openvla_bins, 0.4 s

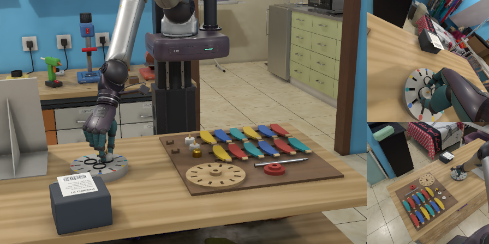R -212 91 1436, 3 95 30, -32 29 -90, 14, tips 15 26 124, 15 64 125, 6 45 62, -10 42 56, -22 41 51. Base. Camera 561, -3 -95 -30

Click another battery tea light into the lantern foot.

128 130 129 128 128 128 1 128 128 128 128 128 128 128 128 128 128 128 128 128 128 128 128 128 128
